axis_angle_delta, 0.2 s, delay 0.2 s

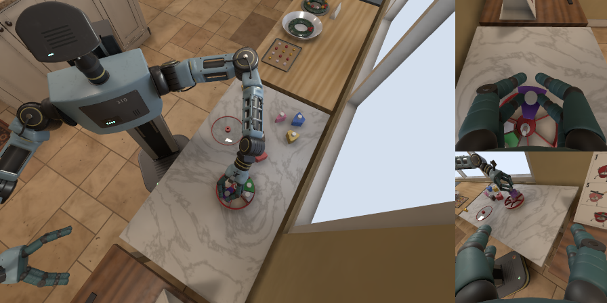R 535 -240 298, 16 83 -53, 88 -36 -30, 112, tips 19 -66 131, 19 66 131, -19 66 131, -19 -66 131. L 533 259 161, 41 -60 -69, -82 -57 1, 11, tips 19 14 131, 19 -14 131, -19 -16 132, -19 16 132. Base. Camera 672 195 946, -35 16 -92, 39 92 1

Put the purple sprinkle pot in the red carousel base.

right position: 0.0 0.0 0.0; rotation: 0.53 -0.63 0.58 0.1
left position: 0.4 -0.2 -4.8; rotation: 0.01 -0.20 -0.98 4.6; gripper: 1.2; thumb: 0.0 0.0 0.0; index: 0.0 0.0 0.0; middle: 0.0 1.0 -0.4; ring: 0.0 -1.1 -0.4
base: 0.0 0.0 0.0
